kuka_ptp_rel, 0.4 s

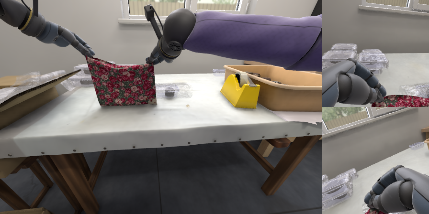R joints 79 17 -73 83 12 -60 135, 718 -14 935, 54 67 -52, 78 -63 -1, 0, tips 18 40 106, 26 41 107, 7 41 107. L joints 78 37 -53 75 71 -52 51, 720 192 963, 10 -68 -72, -99 -14 0, 0, tips 17 -39 106, 26 -41 107, 7 -41 107. Torso joints 245. Head -6 27. Camera 264 -8 988, 88 -9 -47, -10 -100 0

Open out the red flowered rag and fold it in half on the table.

R: PTP_REL {A1 -4.81, A2 4.07, A3 -1.94, A4 9.59, A5 -5.36, A6 -1.96, A7 4.68}
L: PTP_REL {A1 -6.66, A2 6.21, A3 -0.01, A4 12.48, A5 -4.50, A6 2.41, A7 7.44}
